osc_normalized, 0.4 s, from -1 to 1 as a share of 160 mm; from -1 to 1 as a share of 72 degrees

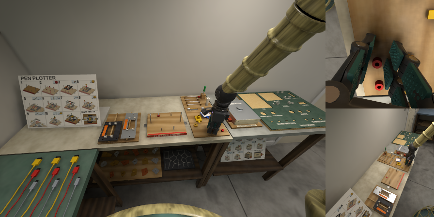R 587 -304 29, 0 0 -100, 95 -32 0, 25. Base. Head -3 39. Camera 136 -5 550, 78 -4 -63, -5 -100 0

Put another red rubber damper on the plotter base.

[0.001, 0.002, 0.001, 0.000, 0.000, 0.000, 1.00, 0.000, 0.000, 0.000, 0.000, 0.000]
